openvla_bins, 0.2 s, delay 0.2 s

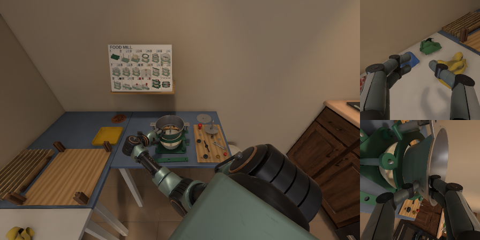R -109 89 820, 46 -11 88, 28 -92 -27, 0, tips 0 -8 144, 12 8 146, -12 9 146. L -584 443 298, -91 11 40, 36 -25 90, 32, tips 0 25 145, 12 -24 147, -12 -24 147. Base. Head -48 40. Camera 776, 0 -76 -64

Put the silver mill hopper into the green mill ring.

127 129 130 128 128 128 0 128 128 128 128 128 128 128 128 128 128 128 128 128 128 128 66 128 128 128 128 128 128 128 128 128 128 128 128 128 128
